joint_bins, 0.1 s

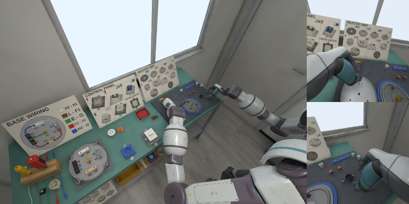R joints 15 30 -12 119 6 -72 82, 651 -268 73, 40 38 -83, 69 -72 0, 30, tips 22 22 153, 22 89 154, 9 55 92. L joints 39 42 -37 110 35 -53 74, 711 122 129, 16 -63 -76, -97 -25 0, 2, tips 21 -42 153, 24 -74 155, 9 -54 92. Torso joints 552. Base. Camera 242 690 1034, 49 -39 -78, -58 -81 3

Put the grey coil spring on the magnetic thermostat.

128 128 128 128 128 128 128 63 128 130 128 128 128 128 128 128 128 128 128 128 128 128 128 128 3 128 128 128 128 128 128 128 128 128 128 128 128 128
